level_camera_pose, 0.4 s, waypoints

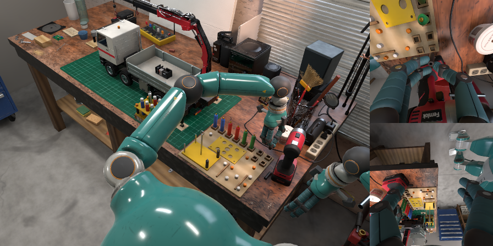R 341 746 478, -25 94 22, -67 0 -74, 110, tips 0 -64 146, 12 63 147, -12 63 147. L 327 807 750, 8 99 -13, 83 1 55, 2, tips 0 11 145, 12 -11 147, -12 -6 146. Base. Camera 1735, 0 69 73, 100 0 0
R585686370475594522433500426110t500500500i500500500m500500500 L582702438508599487583501555002t500500500i500500500m500500500 B500500500

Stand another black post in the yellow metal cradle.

L565687442508599487583501555000t500497499i500504499m500499500
